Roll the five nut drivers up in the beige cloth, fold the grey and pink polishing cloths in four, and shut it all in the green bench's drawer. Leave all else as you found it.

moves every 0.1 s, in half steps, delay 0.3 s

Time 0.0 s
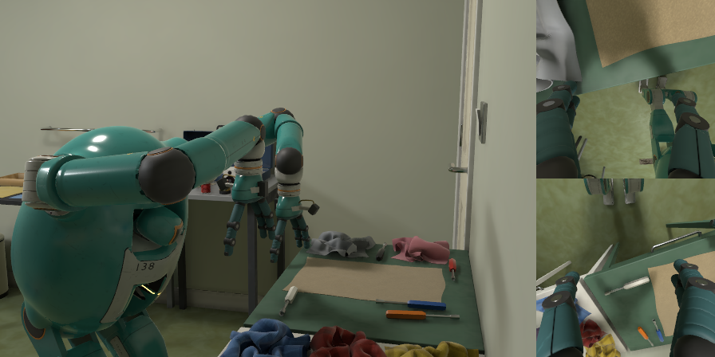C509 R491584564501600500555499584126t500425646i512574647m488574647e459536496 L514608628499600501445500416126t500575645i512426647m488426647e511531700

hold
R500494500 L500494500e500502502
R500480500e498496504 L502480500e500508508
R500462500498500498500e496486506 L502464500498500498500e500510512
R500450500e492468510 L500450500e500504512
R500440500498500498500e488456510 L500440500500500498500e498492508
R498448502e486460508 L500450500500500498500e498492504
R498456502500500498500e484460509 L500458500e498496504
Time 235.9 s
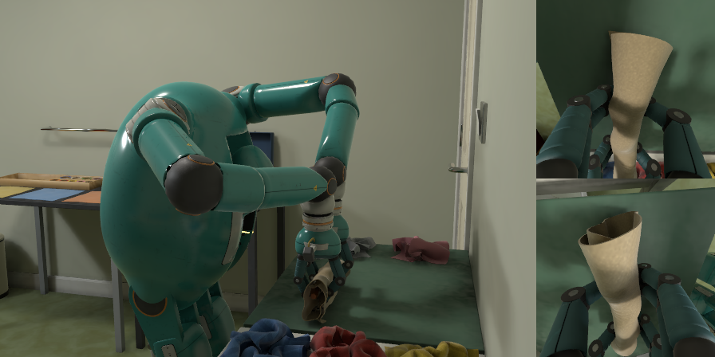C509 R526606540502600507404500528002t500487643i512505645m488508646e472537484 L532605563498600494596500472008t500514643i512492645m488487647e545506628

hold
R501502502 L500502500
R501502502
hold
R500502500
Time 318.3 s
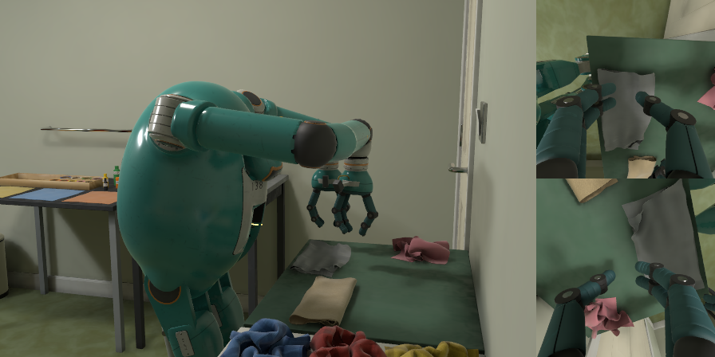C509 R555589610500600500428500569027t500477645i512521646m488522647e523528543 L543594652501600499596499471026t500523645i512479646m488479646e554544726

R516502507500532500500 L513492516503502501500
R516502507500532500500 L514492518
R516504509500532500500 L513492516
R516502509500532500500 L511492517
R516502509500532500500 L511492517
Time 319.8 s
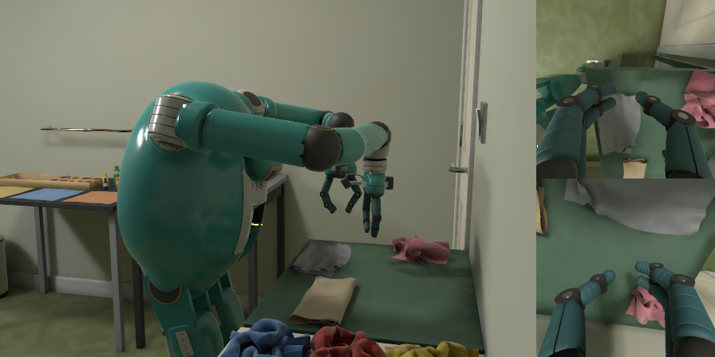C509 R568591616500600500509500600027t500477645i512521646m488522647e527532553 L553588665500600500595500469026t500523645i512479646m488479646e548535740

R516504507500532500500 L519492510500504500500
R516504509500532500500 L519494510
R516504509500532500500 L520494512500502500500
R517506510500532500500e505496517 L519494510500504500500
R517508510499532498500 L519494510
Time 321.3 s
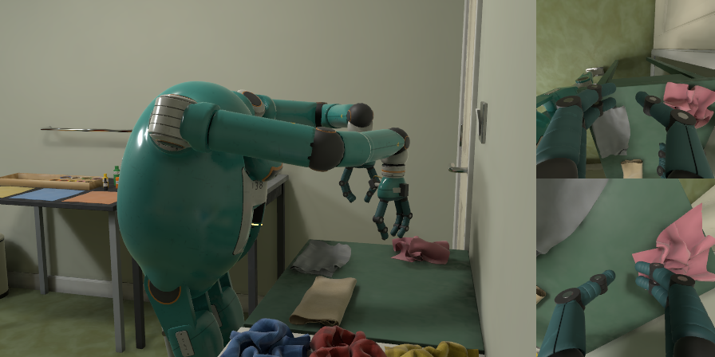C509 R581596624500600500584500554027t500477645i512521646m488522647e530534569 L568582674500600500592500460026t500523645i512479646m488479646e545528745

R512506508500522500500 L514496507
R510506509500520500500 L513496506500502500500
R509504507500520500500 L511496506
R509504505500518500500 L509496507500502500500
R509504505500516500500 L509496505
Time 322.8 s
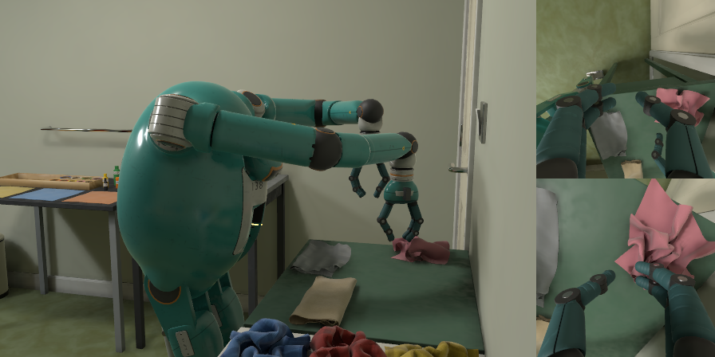C509 R586599628500600500599500517027t500477645i512521646m488522647e530535579 L574580678500600500590500456026t500523645i512479646m488479646e544527746

R512532504
R508532503
R503526501
R500516500
hold
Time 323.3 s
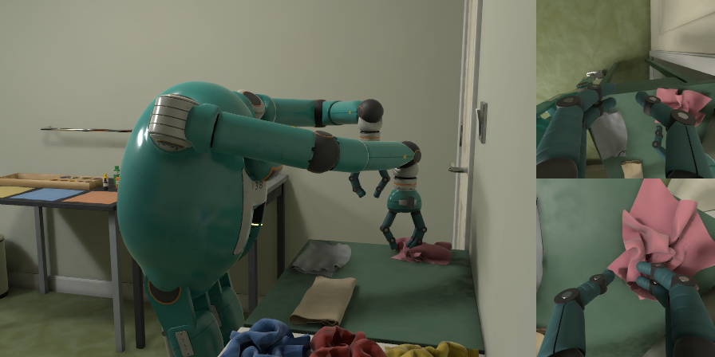C509 R589607629500600500599500517029t500476645i512523647m488522647e529538585 L574580678500600500590500456026t500523645i512479646m488479646e544527746

hold
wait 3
R500502500
hold
R500502500
hold
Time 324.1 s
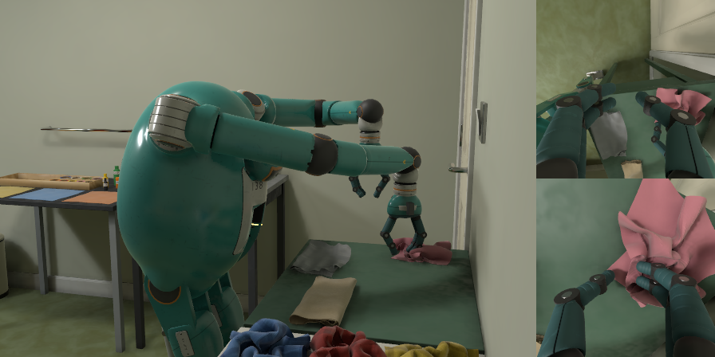C509 R589609629500600500599500517029t500476645i512523647m488522647e529539585 L574580678500600500590500456026t500523645i512479646m488479646e544527746

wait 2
R500502500
R500504500
R500506500
hold
R500504500m500501500
hold
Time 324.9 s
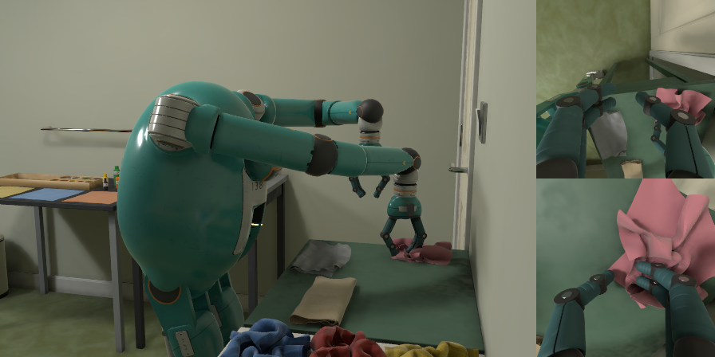C509 R589610629500600500599500517029t500476645i512523647m488522647e529540586 L574580678500600500590500456026t500523645i512479646m488479646e544527746

hold
R500502500
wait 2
Rt500505500i500496500m500496500
hold
Ri500496500m500496500
Rt500505500i500496500m500496500
Rt500505500i500496500m500496500
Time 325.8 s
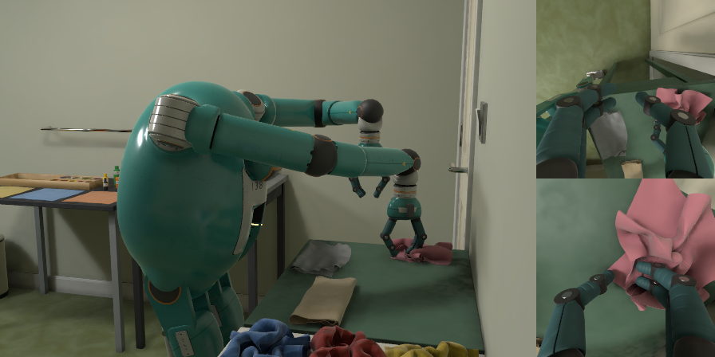C509 R589610629500600500599500517026t500478645i512521646m488521646e529540586 L574580678500600500590500456026t500523645i512479646m488479646e544527746

Ri500496500m500496500
Rt500505500i500496500m500496500
R500502500t500505500i500496500m500496500
R500504500i500496500m500496500
Rt500505500i500496500m500496500
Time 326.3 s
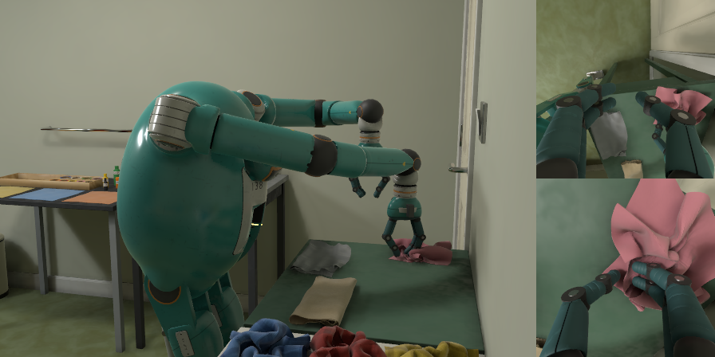C509 R589610629500600500599500517013t500485645i512516646m488516646e529540586 L574580678500600500590500456026t500523645i512479646m488479646e544527746

Rt500505500m500496500
R499504498i500497500m500496500
R499506498t500505500i500497501m500496501
Rt500505500i500497501m500496501
Rt500505500i500496500m500496500
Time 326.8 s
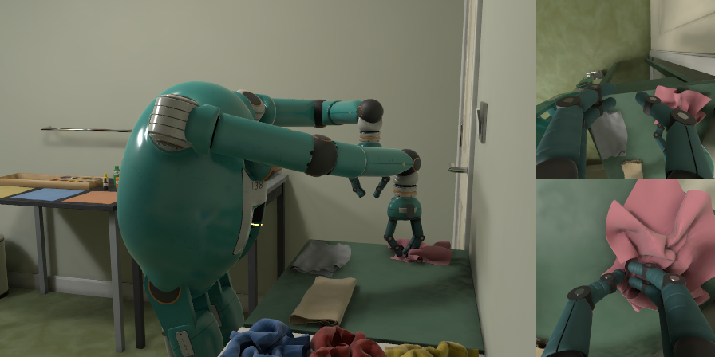C509 R589610629500600500599500517001t500492645i512511646m488510646e529540586 L574580678500600500590500456026t500523645i512479646m488479646e544527746

R500506500i500495500m500494500
Rt500502499i500494500m500494500
R499506498m500496500
R497506499t500506497i500497498m500496498
R497504499t500512495i500494497m500493496
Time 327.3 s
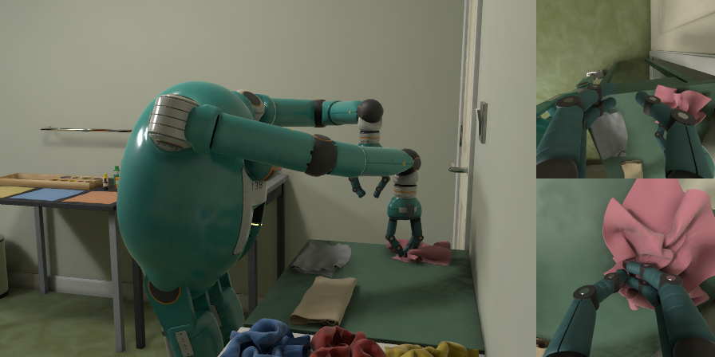C509 R589610629500600500599500517000t500494647i512509647m488507648e529540586 L574580678500600500590500456026t500523645i512479646m488479646e544527746

Rt500517492i500490495m500489494
Rt500517492i500489495m500488495
Rm500488495
R500504500
R500506500
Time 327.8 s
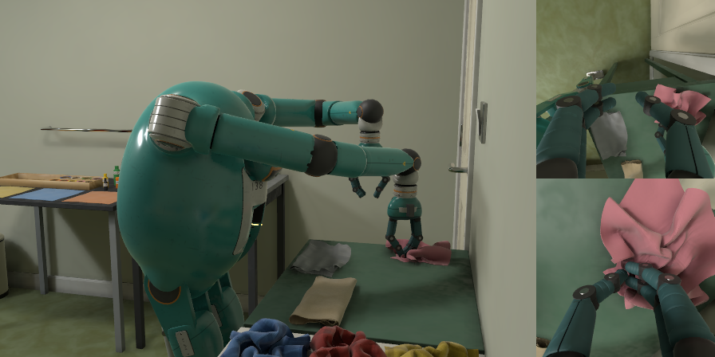C509 R589610629500600500599500517000t500495646i512508647m488506647e529540586 L574580678500600500590500456026t500523645i512479646m488479646e544527746

hold
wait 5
R499504498
hold
hold
hold
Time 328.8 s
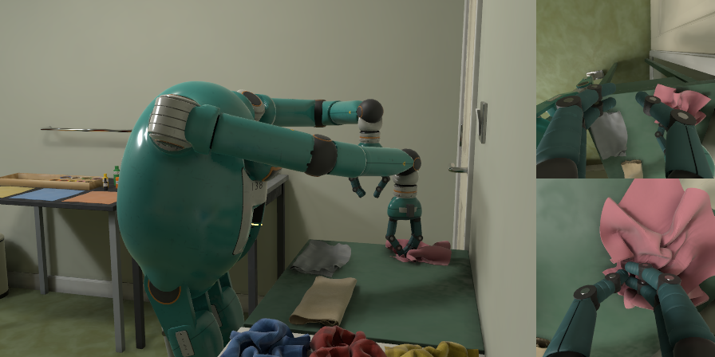C509 R589610629500600500599500517000t500495646i512507647m488506647e529540586 L574580678500600500590500456026t500523645i512479646m488479646e544527746

R500506500
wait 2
R497496497500498500500
R493490492500496500500
R490486485501494502500
R486484482501494502500
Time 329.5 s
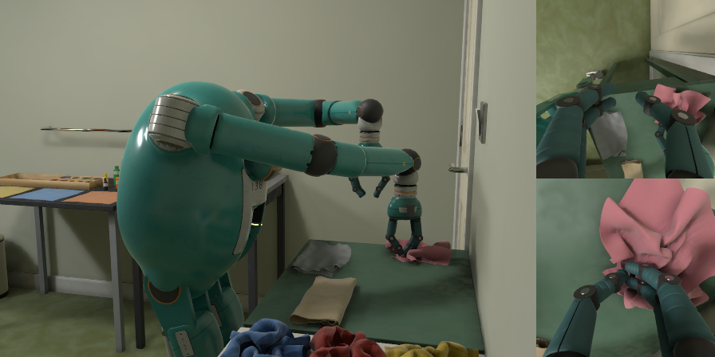C509 R589610629500600500599500517000t500495646i512507647m488506647e529540585 L574580678500600500590500456026t500523645i512479646m488479646e544527746

R482490475500492500500
R474496467500490500500
R472500462501488502500
R472500462501488502500
R473500463500490500500
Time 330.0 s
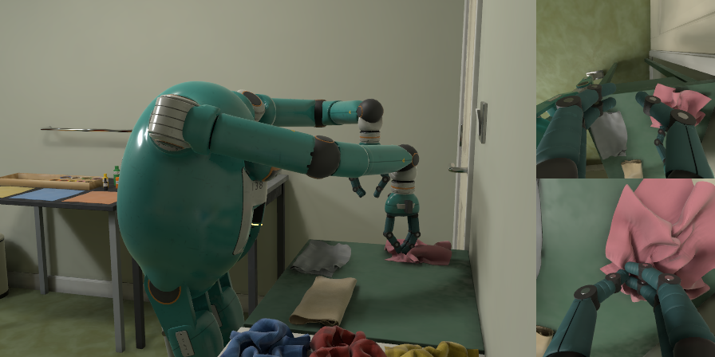C509 R586607625500600500597500522000t500496646i512507647m488506647e529540576 L574580678500600500590500456026t500523645i512479646m488479646e544527746

R473500463500490500500
R472500462501488502500
R472500462501488502500
R472500462500490500500
R472500462500488500500e484494455
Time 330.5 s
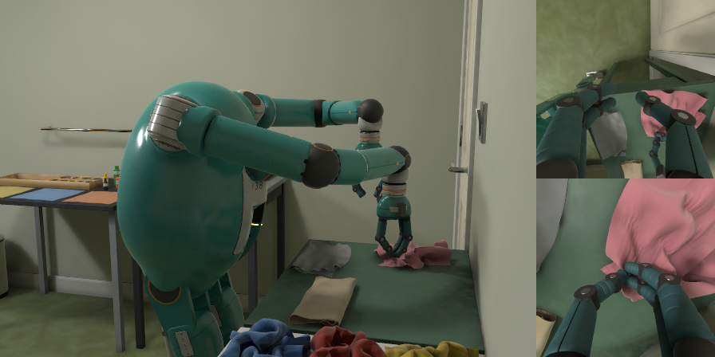C509 R578606613500600500594500533000t500496646i512507647m488506647e526543558 L574580678500600500590500456026t500523645i512479646m488479646e544527746

R475500463498488501500e485492456
R473500463499490503500
R473502463501490502500
R475496465500490500500
R477498468500490500500
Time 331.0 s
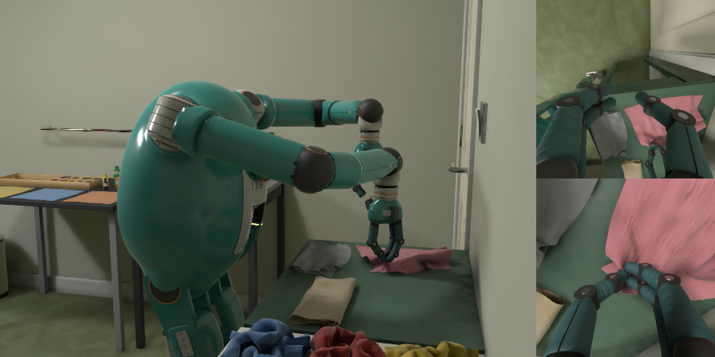C509 R570606603500600500590500543000t500496646i512507647m488506647e521542545 L574580678500600500590500456026t500523645i512479646m488479646e544527746

R481502473501492502500
R485500478501494502500
R489500483500494500500
R493500492
hold
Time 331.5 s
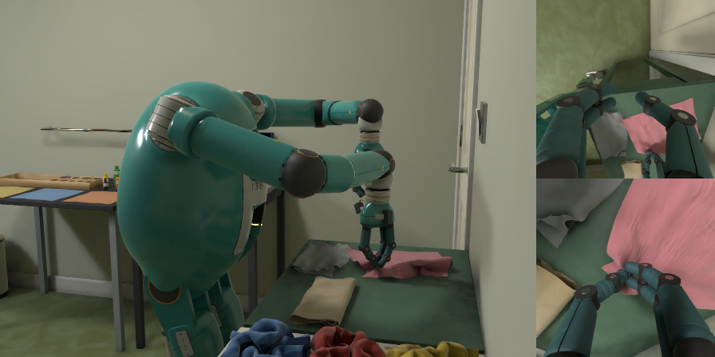C509 R565606595500600500586500550000t500496646i512507647m488506647e517542537 L574580678500600500590500456026t500523645i512479646m488479646e544527746

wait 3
Rt500512493i500492496m500491495
R499500498t500499497i500502498m500502498
Rt500484499i500513500m500513499
R499498498t500479500i500516500m500517500
Rt500480501i500515501m500517501
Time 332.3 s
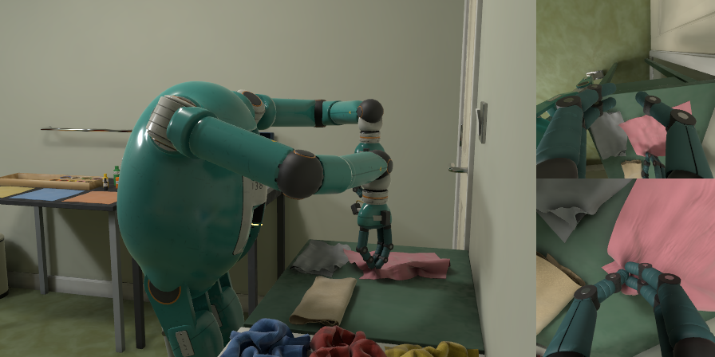C509 R563606593500600500585500553000t500496646i512507646m488506647e516542535 L574580678500600500590500456026t500523645i512479646m488479646e544527746

Rt500490501m500510501
Rm500504500
R500498500i500501500
R499498498498500501500
hold
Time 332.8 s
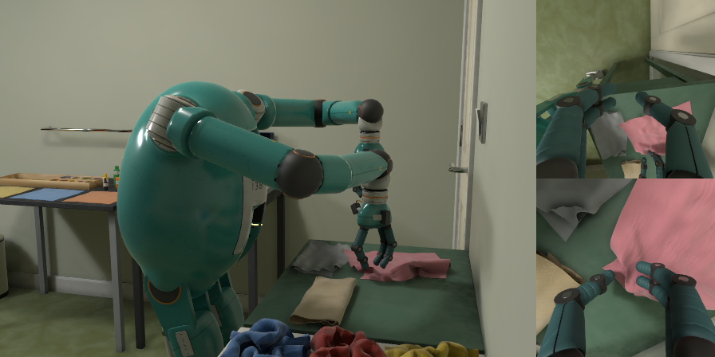C509 R563606593500600500585500552031t500475646i512524646m488524647e516542534 L574580678500600500590500456026t500523645i512479646m488479646e544527746

hold
hold
R502492499500494500500 L500498496499498498500t500502500i500497500m500497500
R503484497502488499500 L502496493
R502478495502486499500 L503498490500498500500t500502500
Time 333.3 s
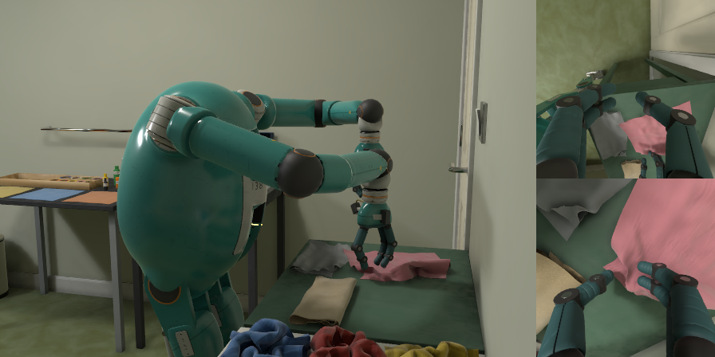C509 R563605592499600499585501552032t500475646i512524646m488524647e516542535 L574580678500600500590500456026t500523645i512479646m488479646e544527746

R502478493500484500500 L502502488500496500500
R503474492500480500500 L501502487500496500500
R505474491500480500500 L501502487500496500500
R506480493500478500500 L502504484500496500500
R507486495500474500500 L502504482500496500500
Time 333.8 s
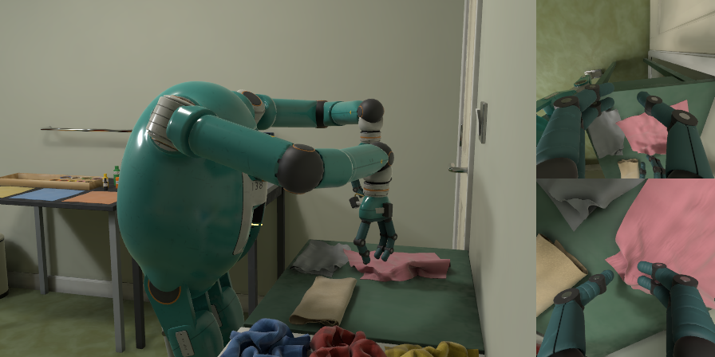C509 R563600591500600500577500564032t500475646i512524646m488524647e516538533 L575580675501600500591499458031t500525645i512476647m488476646e546528744

R507492497500472500500 L502504482502494499500
R509494496500472500500 L503504480500494500500
R509496496500468500500 L504504477500494500500
R509496496502466499500 L504504477500494500500
R509496494502466499500 L501504476500492500500
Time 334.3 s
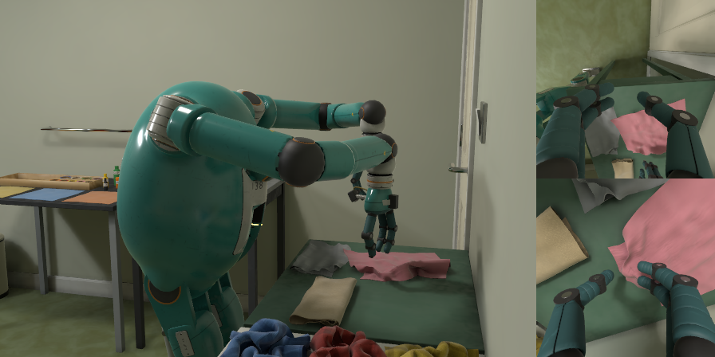C509 R565596589500600500559500581032t500475646i512524646m488524647e516535533 L575581670501600500593499463031t500525645i512476647m488476646e549530740

R509494494500466500500e503486501 L501504476500492500500
R509494496500464500500e505484502 L504504477500494500500
R509494496500464500500 L504504477500494500500
R509498494500464500500 L503506475500492500500
R510494494500464500500 L503504475499492498500
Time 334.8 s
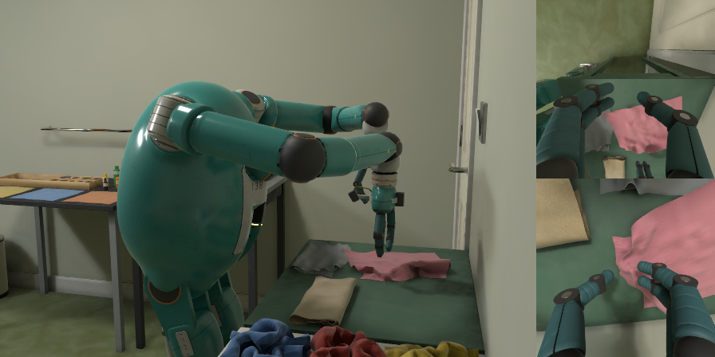C509 R568595588500600500530500595032t500475646i512524646m488524647e517533533 L576582664501600500595499469031t500525645i512476647m488476646e552532734

R510494494500466500500 L504504477500494500500
R509494496500466500500 L504504477500494500500
R509496496500464500500 L503504475500492500500
R509496496500464500500 L503506475500492500500
R509494494500464500500 L504506477500494500500
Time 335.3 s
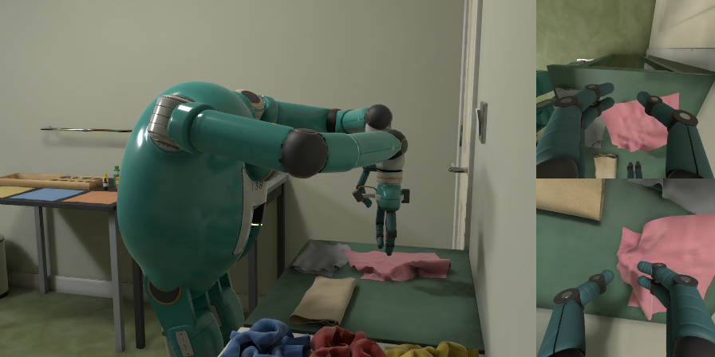C509 R571593587500600500497500600032t500475646i512524646m488524647e518531534 L577583658501600500597499475031t500525645i512476647m488476646e555534728

R509494494500464500500 L504508477500496500500
R509496496500466500500 L504510477499496498500
R510498498500466500500 L504510477499494498500
R510500498500464500500 L505508479500494500500
R508502499500464500500 L505508479500496500500
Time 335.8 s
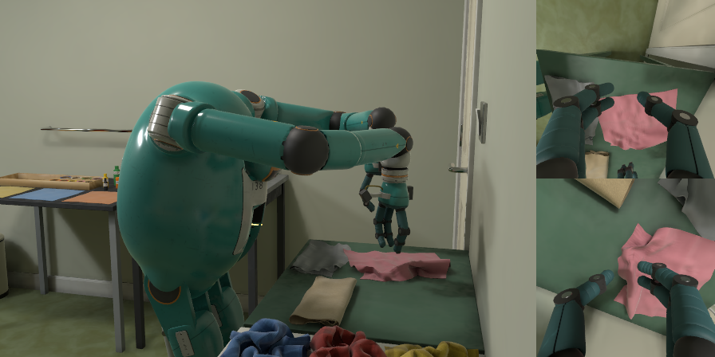C509 R573592586500600500464500593032t500475646i512524646m488524647e518530535 L578585651501600500598499480031t500525645i512476647m488476646e558536722

R507504502499464498500 L505510479500496500500
R509504501499464498500 L504510477500496500500
R509504501500466500500e505494507 L504510477500496500500
R507504502500466500500e505492507 L504510477498494501500
R508504503500464500500 L505510479
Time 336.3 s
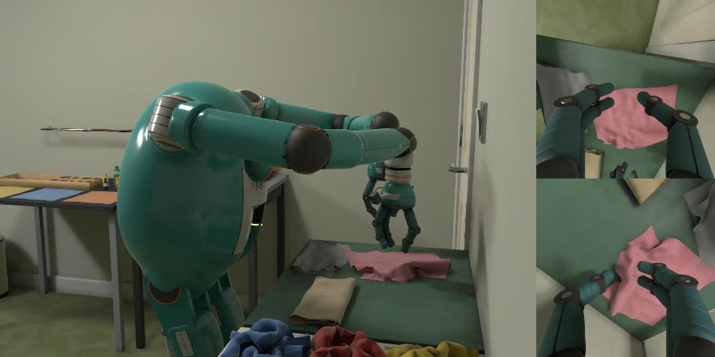C509 R575593585500600499435501576032t500475646i512524646m488524647e519530536 L580588645501600501599499485031t500525645i512476647m488476646e559538716

R508504503500464500500 L503510480500496500500
R507504502500466500500 L505510479500494500500
R508504499500466500500 L505510479
R508504499500468500500 L505510479499496498500
R507504502500470500500 L503508480499496498500
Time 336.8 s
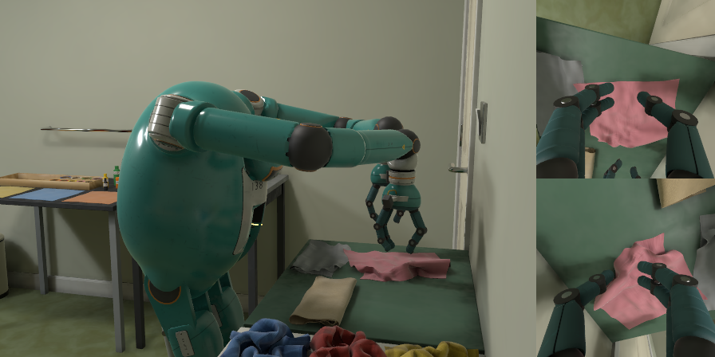C509 R577594586500600499414501551032t500475646i512524646m488524647e521529538 L581590639500600500599500490031t500525645i512476647m488476646e561539710

R507504502502472499500 L503508481500496500500
R507502502502474499500 L502508484500496500500
R505502502500476500500 L503508486
R505502502500478500500 L504506488500498500500
R504504500500480500500 L502504488500498500500
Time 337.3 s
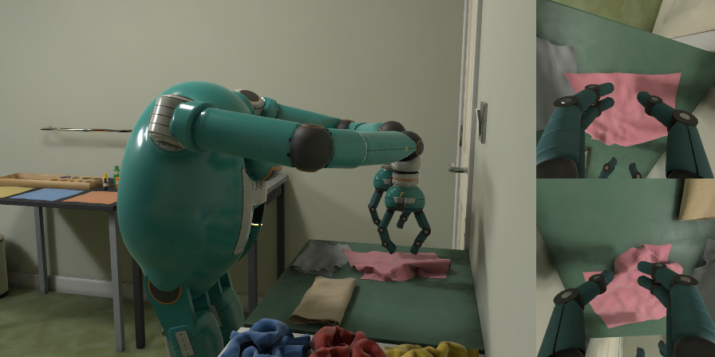C509 R579595586500600500404500527032t500475646i512524646m488524647e521530539 L582593634501600500600499493031t500525645i512476647m488476646e561541706

R504502499500482500500 L502504488500496500500
R502502499500484500500 L502504488
R503502501500488500500 L501504491
hold
R500500500499498498500
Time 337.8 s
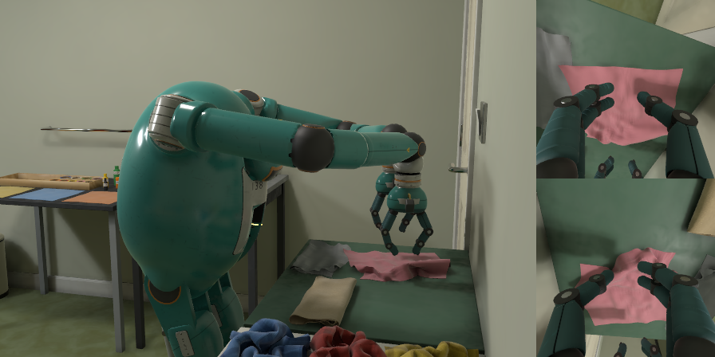C509 R581595586500600500400500507032t500475646i512524646m488524647e522530540 L582594631501600500600499496031t500525645i512476647m488476646e561541702

hold
R500500500500500500500
hold
R500500500
L500502500
